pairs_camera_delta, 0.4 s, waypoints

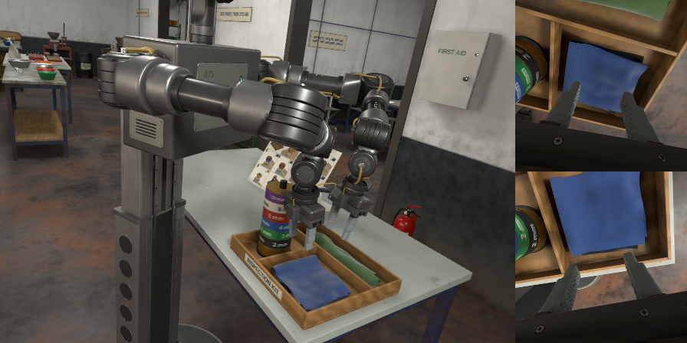R 114 178 966, -3 89 45, 52 39 -76, 57. L 229 167 1039, -26 92 30, 53 39 -75, 52. Base. Camera 654, 12 -93 -34

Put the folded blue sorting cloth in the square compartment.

R: position x=-5 y=-38 z=-49 rotation rx=+0.3 ry=-0.2 rz=-0.1 grip=+32 | L: position x=+7 y=-34 z=-41 rotation rx=+0.1 ry=+0.0 rz=+0.1 grip=+35 | base forward=+0 left=+0 turn_left=+0.0
